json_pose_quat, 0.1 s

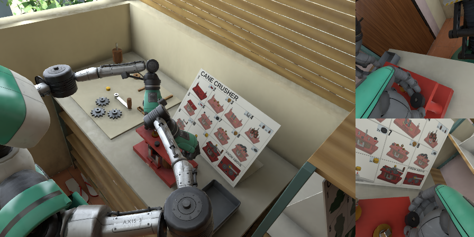R 534 -220 135, 0 0 -100, 70 -71 0, 26, tips 15 26 125, 24 68 125, 6 66 126, -10 40 66, -21 39 60. L 555 -15 135, -1 1 -100, 65 76 0, 27, tips 15 -26 124, 23 -68 125, 6 -67 125, -10 -40 66, -21 -39 59. Base. Camera 47 -529 846, 59 43 -68, 66 -75 9
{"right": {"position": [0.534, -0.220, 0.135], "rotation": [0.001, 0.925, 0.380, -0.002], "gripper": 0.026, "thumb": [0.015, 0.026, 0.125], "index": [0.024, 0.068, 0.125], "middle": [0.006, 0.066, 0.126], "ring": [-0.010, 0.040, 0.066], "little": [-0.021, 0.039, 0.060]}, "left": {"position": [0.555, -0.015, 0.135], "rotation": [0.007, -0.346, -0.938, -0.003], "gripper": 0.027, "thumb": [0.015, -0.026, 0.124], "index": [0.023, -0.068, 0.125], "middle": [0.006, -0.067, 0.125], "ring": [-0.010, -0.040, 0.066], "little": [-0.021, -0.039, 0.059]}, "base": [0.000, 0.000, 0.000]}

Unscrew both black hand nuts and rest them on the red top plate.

{"right": {"position": [0.533, -0.220, 0.136], "rotation": [0.001, 0.915, 0.404, -0.002], "gripper": 0.009, "thumb": [0.015, 0.028, 0.124], "index": [0.023, 0.063, 0.125], "middle": [0.006, 0.063, 0.125], "little": [-0.021, 0.039, 0.059]}, "left": {"rotation": [0.007, -0.321, -0.947, -0.003], "gripper": 0.009, "thumb": [0.015, -0.029, 0.124], "index": [0.023, -0.064, 0.125], "middle": [0.006, -0.065, 0.125], "ring": [-0.010, -0.041, 0.066]}}
